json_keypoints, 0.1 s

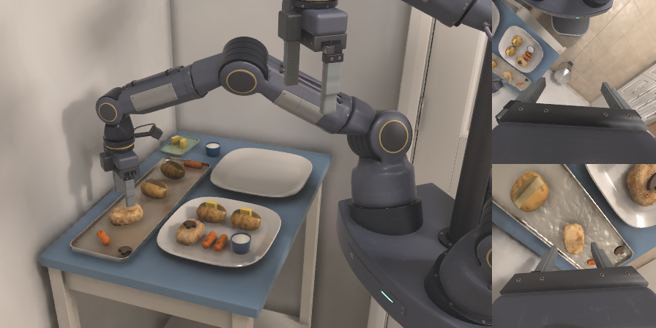R 588 -436 75, 0 0 -100, -18 98 0, 65. L 372 61 482, 0 0 -100, 0 100 0, 110. Base. Camera 727 761 766, -31 -83 -46, -94 34 1
{"right": {"points": [587.5, -436.6, 195.4, 595.1, -478.5, 75.4, 580.1, -394.5, 75.4]}, "left": {"points": [372.5, 61.0, 602.2, 372.3, 126.1, 482.2, 372.3, -3.9, 482.1]}, "base": [0.0, 0.0, 0.000]}

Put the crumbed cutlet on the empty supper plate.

{"right": {"points": [588.8, -437.4, 167.2, 596.3, -477.7, 47.1, 581.1, -396.7, 47.3]}, "left": {"points": [372.5, 61.0, 602.2, 372.4, 126.1, 482.2, 372.4, -3.9, 482.2]}, "base": [0.1, -0.1, 0.000]}
